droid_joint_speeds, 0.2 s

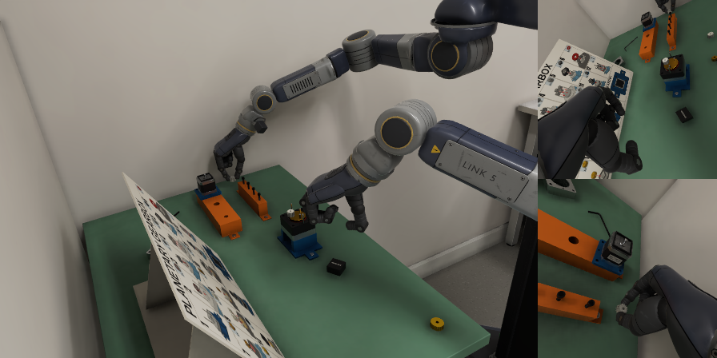R joints 80 82 -106 62 91 -35 -3, 510 -587 43, 0 -1 -100, 97 -25 0, 3, tips 15 33 125, 16 57 126, 6 44 68, -10 41 60, -21 39 55. L joints 17 73 -71 87 65 -70 10, 509 -60 171, 0 0 -100, -57 82 0, 27, tips 16 -18 107, 16 -76 108, 6 -44 74, -10 -40 66, -22 -39 60. Torso joints 558. Base. Camera 846 462 607, -35 -81 -47, -90 44 -9

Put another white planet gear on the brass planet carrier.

[0.13, 0.46, 0.00, 0.60, 0.05, -0.19, 0.35, 1.00, 0.000, 0.000, 0.000, 0.000, 0.000, 0.000, 0.000, 0.000, 0.000, 0.000, 0.000, 0.000, 0.000, 0.000, 0.000, 0.00, -0.01, 0.00, 0.00, 0.00, 0.01, 0.00, 0.72, 0.000, 0.000, 0.000, 0.000, 0.000, 0.000, 0.000, 0.000, 0.000, 0.000, 0.000, 0.000, 0.000, 0.000, 0.000, 0.003, 0.000, 0.000, 0.00]
